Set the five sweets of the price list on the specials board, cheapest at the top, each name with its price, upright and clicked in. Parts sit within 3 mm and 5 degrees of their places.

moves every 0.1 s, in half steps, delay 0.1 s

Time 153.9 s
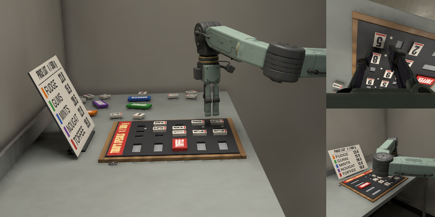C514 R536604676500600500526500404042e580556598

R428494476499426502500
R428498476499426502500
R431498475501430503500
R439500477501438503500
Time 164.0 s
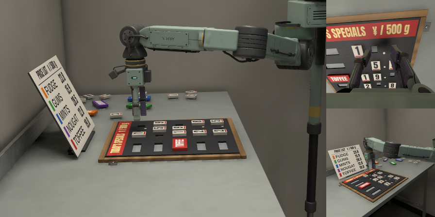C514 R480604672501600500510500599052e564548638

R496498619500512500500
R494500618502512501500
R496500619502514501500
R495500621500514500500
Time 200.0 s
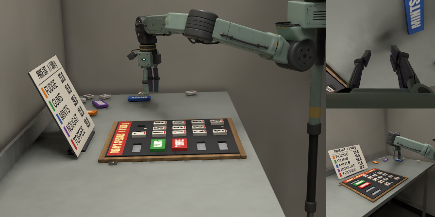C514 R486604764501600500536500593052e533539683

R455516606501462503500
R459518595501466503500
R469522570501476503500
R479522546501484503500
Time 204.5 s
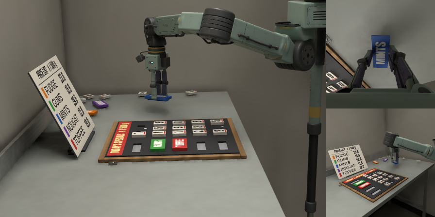C514 R497604737499600501552500586041e543537663

R547500379499530497500e582510410
R545500378498530499500e588514415
R545502378498532499500
R546500376498532499500
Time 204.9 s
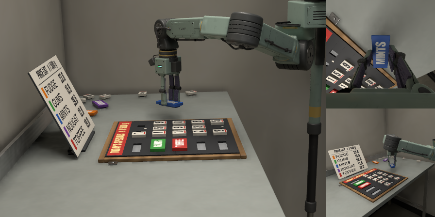C514 R507604711499600500570500572041e561539643

R546500381498530499500
R547500379499532497500
R546500381499532497500
R546500381498530499500
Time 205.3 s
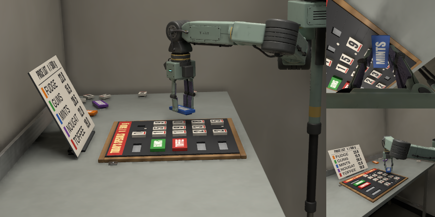C514 R517604685500600500584500554041e584544629

R546500381498530499500
R545500382500530500500
R546504381500530500500
R545506378498530499500
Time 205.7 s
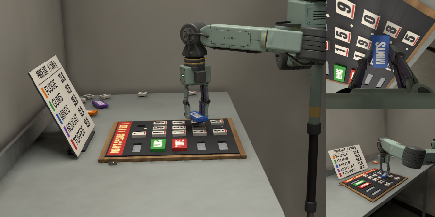C514 R527604660499600501594500533041e606549623

R547508379498532499500
R546510381498532499500
R543514390498528499500
R537520401498526499500
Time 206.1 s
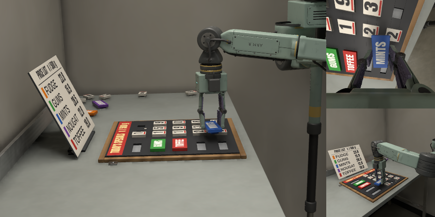C514 R537606635500600501599500511041e624555622

R529522424498520499500
R517520452498512499500
R506512478498506499500
R501506494
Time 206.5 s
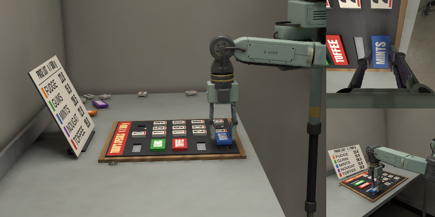C514 R542610620500600500600500498041e632559623

hold
hold
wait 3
R498498499
hold
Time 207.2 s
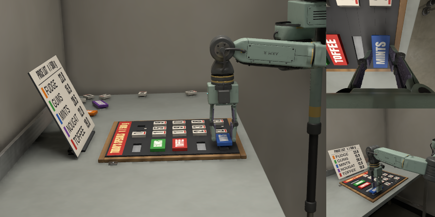C514 R542610620500600500600500498041e632559623

hold
hold
R499506502
R501512503
R501514503
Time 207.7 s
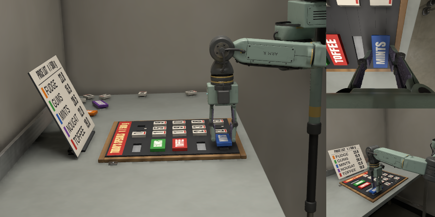C514 R542611620500600500600500498041e632559623

R500516500
R500526500
R500532500
R500538500
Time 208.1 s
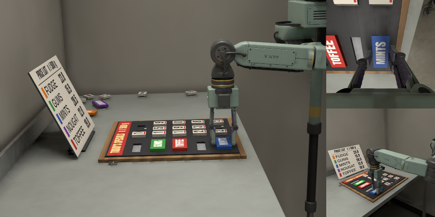C514 R542613620499600500600501498041e632561623

hold
R500520500501500498500
R500502500
R499498502
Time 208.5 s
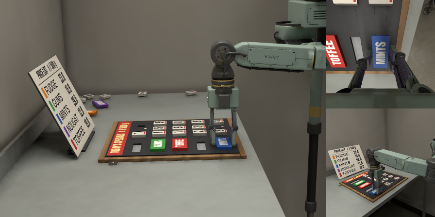C514 R542613620499600500600501498041e632561623

hold
hold
R500498500501500498510
R500500500501500498508
R500498500
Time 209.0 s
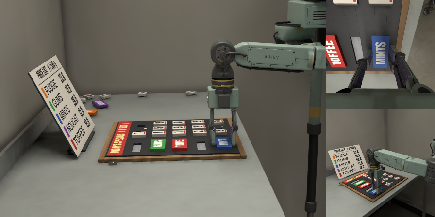C514 R542613620499600500600501498042e633561623

R500496500
R500486500
R501478503
R499474518500494500500
